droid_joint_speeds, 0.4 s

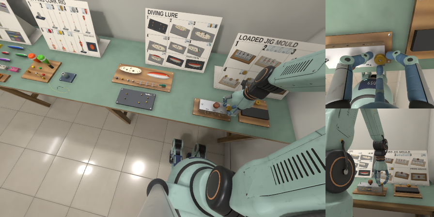R joints 15 8 128 5 34 105, 326 -92 69, -1 0 -100, -55 -83 1, 36, tips 0 -26 146, 22 13 147, -22 13 147. Torso joints 160. Base. Camera 36 222 624, 35 8 -93, 21 -98 0

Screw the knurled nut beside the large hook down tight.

[0.00, -0.01, 0.02, 0.00, -0.03, -2.05, 0.75, 0.000, 0.000, 0.000, 0.000, 0.000, 0.000, 0.000, 0.000, 0.000, 0.000, 0.000, 0.000, 0.000]
